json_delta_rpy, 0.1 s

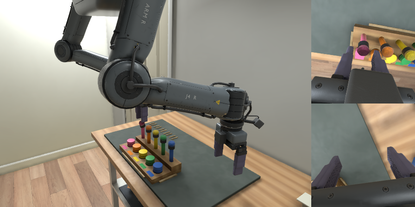R 245 -293 125, 2 0 -100, -26 -97 0, 94. L 148 117 158, 0 0 -100, 0 -100 0, 40. Base. Camera -260 -663 527, 50 80 -32, 85 -53 -1

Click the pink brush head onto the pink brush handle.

{}
